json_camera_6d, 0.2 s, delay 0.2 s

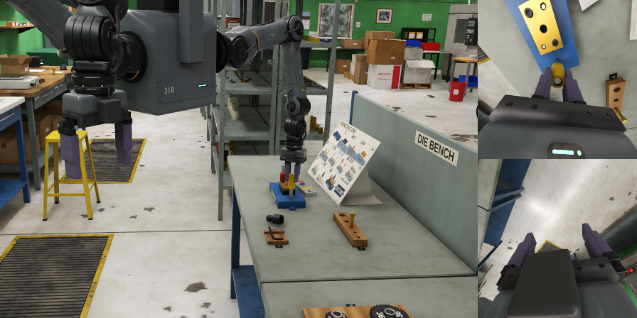R -239 7 810, -3 96 29, -61 22 -76, 94. L 210 76 1867, -3 96 29, 91 15 -38, 26. Base. Camera 730, 3 -96 -29
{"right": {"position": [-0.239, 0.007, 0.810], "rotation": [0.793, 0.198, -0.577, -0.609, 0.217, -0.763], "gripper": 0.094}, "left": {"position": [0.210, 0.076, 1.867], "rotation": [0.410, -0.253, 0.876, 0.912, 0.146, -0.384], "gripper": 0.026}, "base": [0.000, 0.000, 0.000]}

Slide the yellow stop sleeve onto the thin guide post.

{"right": {"position": [-0.239, 0.007, 0.811], "rotation": [0.793, 0.198, -0.577, -0.609, 0.217, -0.763], "gripper": 0.094}, "left": {"position": [0.210, 0.114, 1.879], "rotation": [0.410, -0.255, 0.876, 0.912, 0.145, -0.384], "gripper": 0.000}, "base": [0.000, 0.000, 0.000]}
